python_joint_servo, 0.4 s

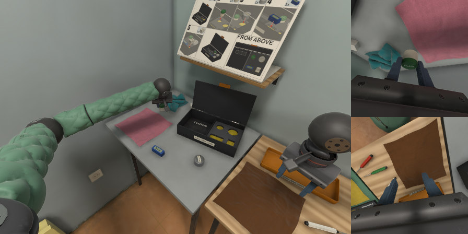R joints 96 59 -100 140 -93 84 -64, 501 -204 214, 0 0 -100, 58 82 0, 59. L joints 52 50 -55 100 39 -86 68, 870 387 106, 44 24 -87, -47 89 1, 35. Torso joints 706. Base. Head 20 39. Camera 143 30 676, 72 27 -63, 35 -94 0
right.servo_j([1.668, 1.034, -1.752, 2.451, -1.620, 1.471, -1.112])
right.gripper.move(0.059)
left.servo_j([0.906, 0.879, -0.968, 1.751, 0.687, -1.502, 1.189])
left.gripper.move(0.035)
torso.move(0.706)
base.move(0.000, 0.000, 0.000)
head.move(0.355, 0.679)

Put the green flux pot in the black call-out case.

right.servo_j([1.667, 1.034, -1.753, 2.451, -1.621, 1.470, -1.112])
left.servo_j([0.942, 0.773, -1.013, 1.796, 0.687, -1.507, 1.101])
left.gripper.move(0.025)
head.move(0.356, 0.676)
